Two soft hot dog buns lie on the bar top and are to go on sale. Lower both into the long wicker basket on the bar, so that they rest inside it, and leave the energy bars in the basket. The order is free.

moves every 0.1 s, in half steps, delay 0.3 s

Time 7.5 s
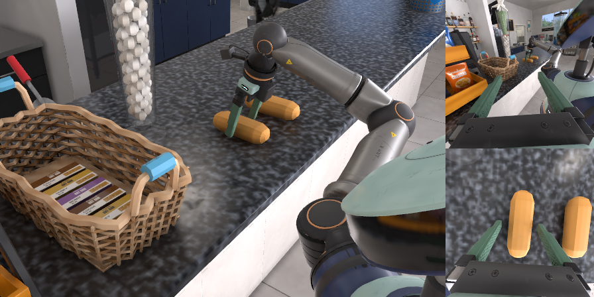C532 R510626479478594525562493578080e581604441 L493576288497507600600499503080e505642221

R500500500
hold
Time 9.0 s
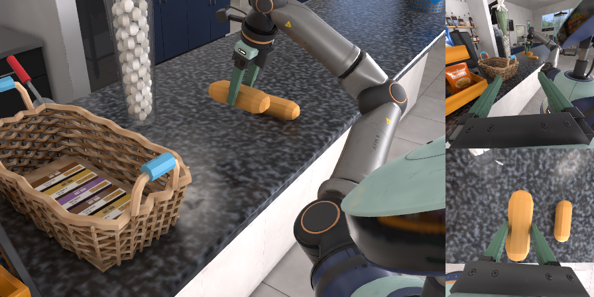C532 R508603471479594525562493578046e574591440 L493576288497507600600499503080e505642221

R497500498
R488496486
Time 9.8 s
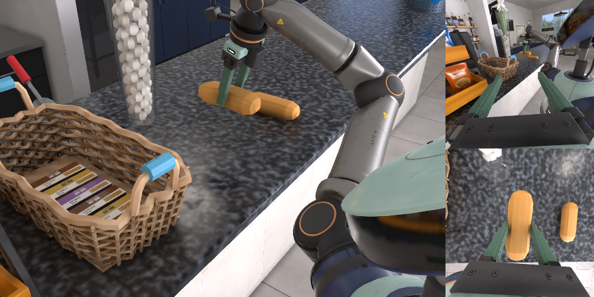C532 R501601465478594525562493578046e571586439 L493576289497507600600499503080e505642221

R429480424494500505500
R429484424493500507500
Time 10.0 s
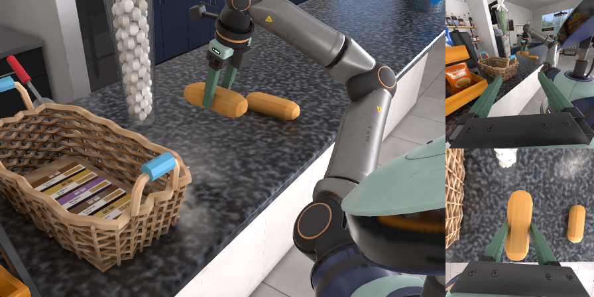C532 R494598457478594524562494578046e566582439 L493576289497507600600499503080e505642221

R427486420493500507500
R428488419493500507500
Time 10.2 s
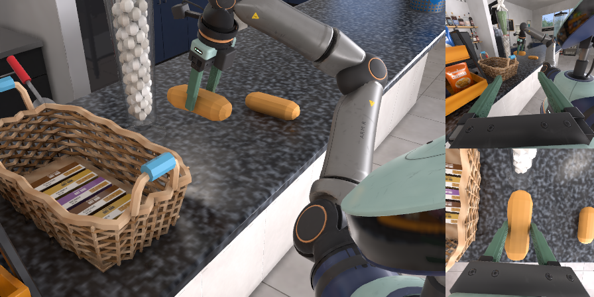C532 R488597451477594523563496578046e560577437 L493576289497507600600499503080e505642221

R429492417494500505500e441474480
R431498418494502505500e434486489
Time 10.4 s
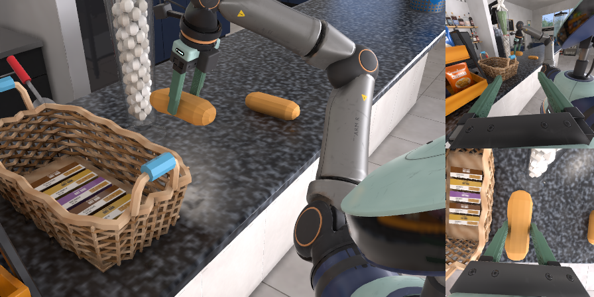C532 R478594441475595521563500578046e555573435 L493576288497507600600499503080e505642221

R431506421493502507500e436488486
R432516424493500507500e441492487
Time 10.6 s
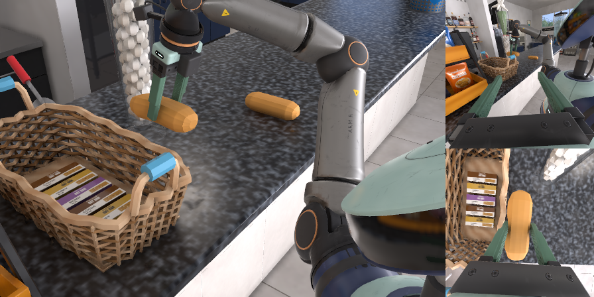C532 R470593432473595518563503578046e549568432 L493576289497507600600499503080e505642221

R433528425e431504493
R439538434496500505500e436508496
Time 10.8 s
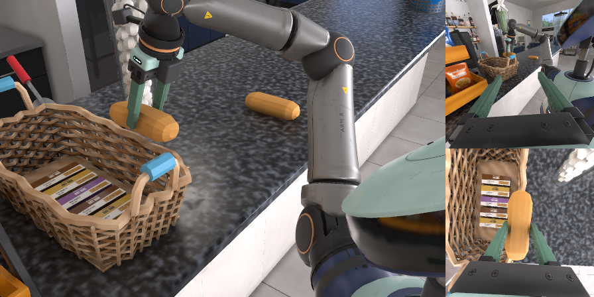C532 R463593422472595517563505577046e542566430 L493576288497507600600499503080e505642221

R445546446e444512496
R458552462e454516502
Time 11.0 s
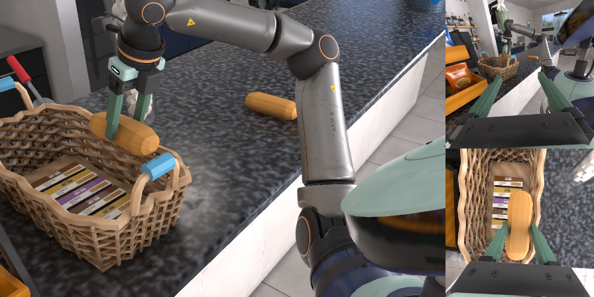C532 R455594414470594514563508577046e535565428 L493576289497507600600499503080e505642221

R467558474e466516503
R474564484
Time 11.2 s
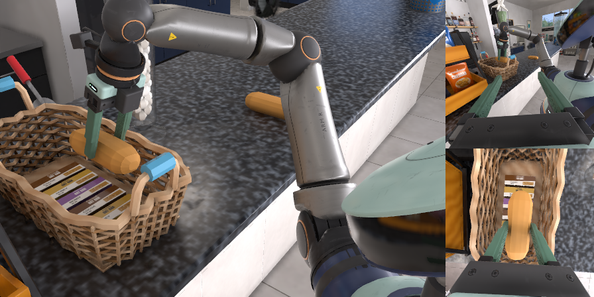C532 R450597408470594514563509577046e528566428 L493576288497507600600499503080e505642221

R483568493
R490556497
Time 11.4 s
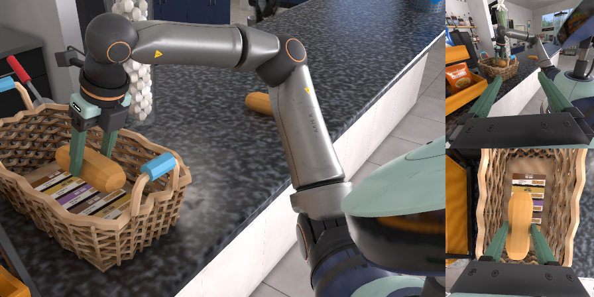C532 R444604402469594513563510577046e522567427 L493576288497507600600499503080e505642221

R496540499
R500524500
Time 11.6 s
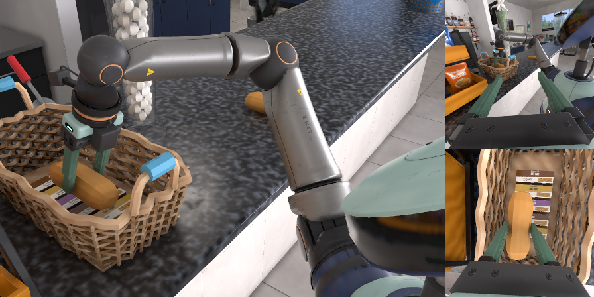C532 R441609400469594513563510577046e520569428 L493576288497507600600499503080e505642221

R500512500500500500517
R500506500
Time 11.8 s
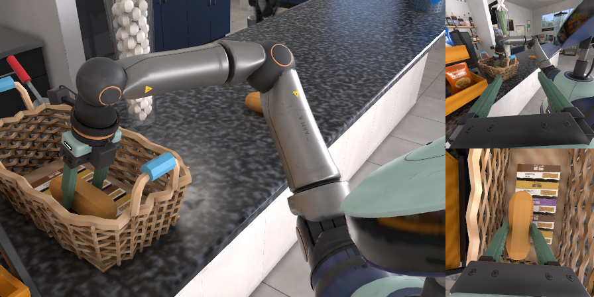C532 R439618400468594513563510577046e519570429 L493576288497507600600499503080e505642221

hold
hold
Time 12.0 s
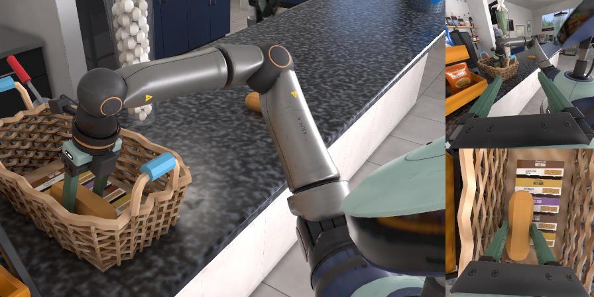C532 R439621400468594513563511577046e518571429 L493576288497507600600499503080e505642221

hold
hold
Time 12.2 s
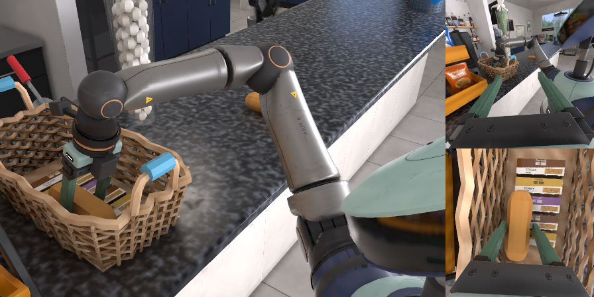C532 R439621400468594513563511577060e518571429 L493576288497507600600499503080e505642221

R503482500
R506462499
R513438499
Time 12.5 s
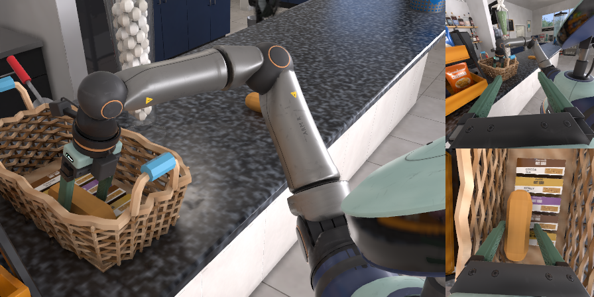C532 R439621400468594513563510577063e518571429 L493576288497507600600499503080e505642221

R520420507
R535420527
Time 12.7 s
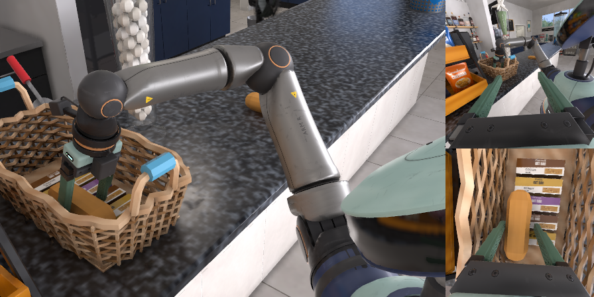C532 R439621400469594513563510577063e519570429 L493576288497507600600499503080e505642221

R551430549500500500517e538508522
R561444566501500498500e541518535
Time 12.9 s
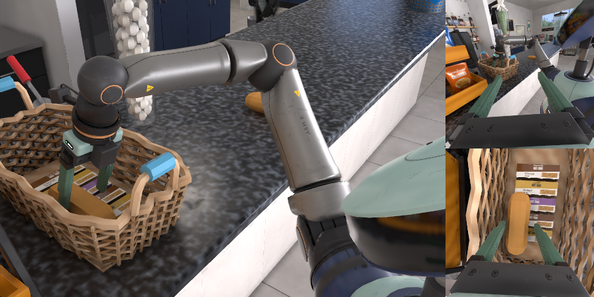C532 R440614400468594513563511577063e520569428 L493576288497507600600499503080e505642221

R563456573502498497500
R564470576505498496500
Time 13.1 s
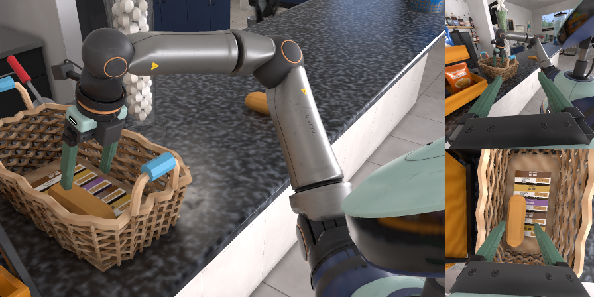C532 R444605402468594513563511577063e523567428 L493576288497506600600499503080e505642221

R568478581506500495500e557518524
R571488583506498495500e569508513
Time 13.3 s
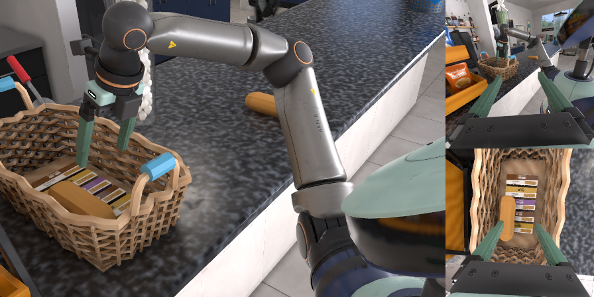C532 R451598409468594513563511577075e528570432 L493576288497507600600499503080e505642221

R571496583506498495500e575506505
R569502582506498495500e572508503
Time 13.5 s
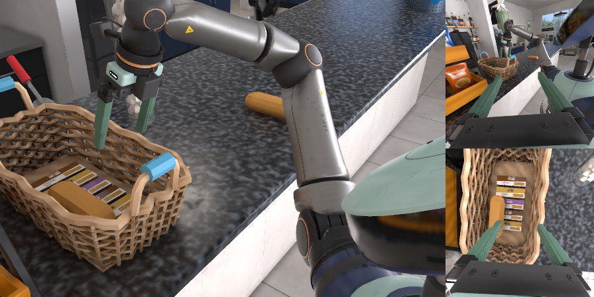C532 R457595417469594514562509578080e533572436 L493576288497507600600499503080e505642221

R569506582506500495500e569510500
R570510580507500493500e564518504
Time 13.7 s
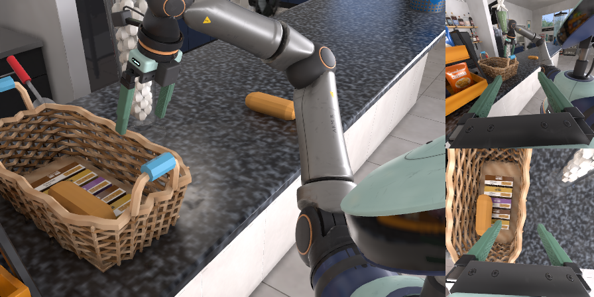C532 R463593424470594515562507578080e540574438 L493576288497507600600499503080e505642221

R570512580509498494500e557528507
R570514580508498496500e560524499
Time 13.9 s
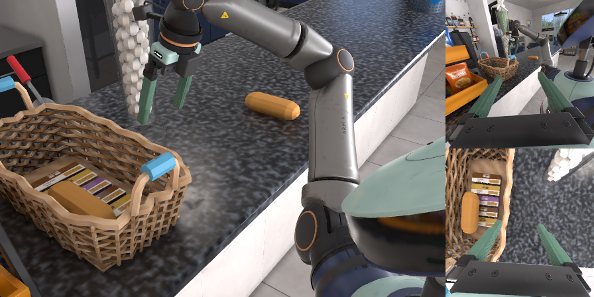C532 R473593435472594517561504579080e548575438 L493576288497507600600499503080e505642221

R573518580506498495500e557524497
R573518577506498495500
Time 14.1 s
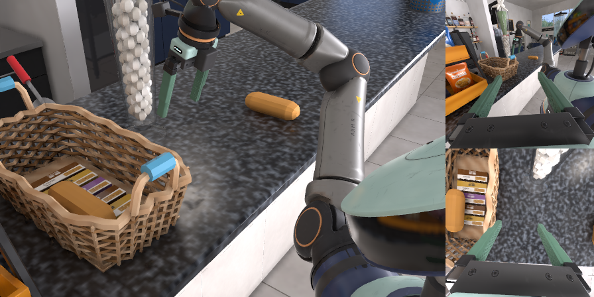C532 R480594444473595518561502579080e555577439 L493576288497507600600499503080e505642221

R573518577507498493500
R572518579507500493500
